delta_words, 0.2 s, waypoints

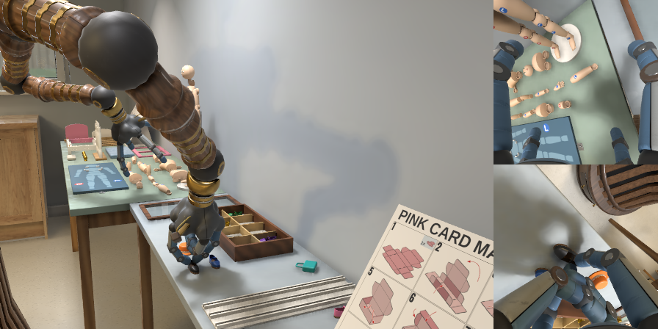R -139 473 1086, -17 94 30, -39 -34 85, 0, tips 0 35 114, 11 0 175, 0 -8 139, -11 0 175. L -385 319 1733, 38 78 49, 70 10 -70, 195, tips 0 110 179, 110 0 179, 0 -110 179, -110 0 179. Base. Camera 500, 0 21 98, 100 0 0

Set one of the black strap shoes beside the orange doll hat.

R down 1t500499505i485500490m501492488r515499490 L right 0 B500500500
